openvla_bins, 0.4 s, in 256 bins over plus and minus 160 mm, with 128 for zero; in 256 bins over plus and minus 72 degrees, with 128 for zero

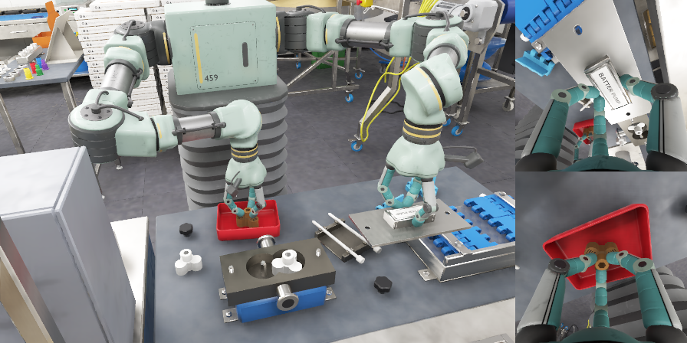R -23 94 894, 4 85 52, -68 -36 64, 18, tips 0 -16 147, 15 9 146, -15 9 147. L 282 69 698, 4 85 52, 23 50 -84, 24, tips 0 39 146, 6 -8 142, -8 -8 142. Base. Camera 590, -4 -85 -52

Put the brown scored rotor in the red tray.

120 94 100 128 124 126 94 128 111 128 141 136 128 115 136 128 128 128 128 128 128 128 16 128 128 128 128 128 128 128 128 128 128 128 128
